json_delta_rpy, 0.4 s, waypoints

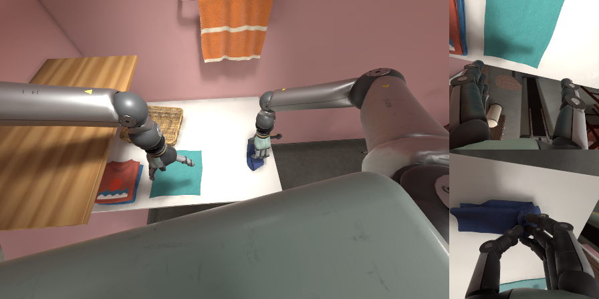R 441 -273 66, -18 1 -98, -98 -1 18, 0, tips 0 -10 144, 23 11 145, 0 7 149, -23 -1 145. L 391 126 229, 0 0 -100, 0 -100 0, 126, tips 0 76 145, 23 -74 147, 0 -74 147, -23 -74 147. Base. Camera 119 -16 798, 47 -11 -88, -24 -97 0

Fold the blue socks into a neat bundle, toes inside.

{"right": {"position": {"x": 28.2, "y": -2.5, "z": -26.6}, "rotation": {"roll": -0.6, "pitch": 4.9, "yaw": -6.0}, "thumb": {"thumb_x": 0.0, "thumb_y": 7.5, "thumb_z": -3.2}, "index": {"index_x": 0.0, "index_y": 0.9, "index_z": 0.9}, "middle": {"middle_x": 0.0, "middle_y": -10.2, "middle_z": -4.3}, "ring": {"ring_x": 0.0, "ring_y": 0.7, "ring_z": 0.2}}, "left": {"position": {"x": -0.4, "y": -0.1, "z": 0.2}, "rotation": {"roll": -0.1, "pitch": 0.0, "yaw": 0.0}}, "base": {"forward": 0.4, "left": -0.4, "turn_left": 0.0}}
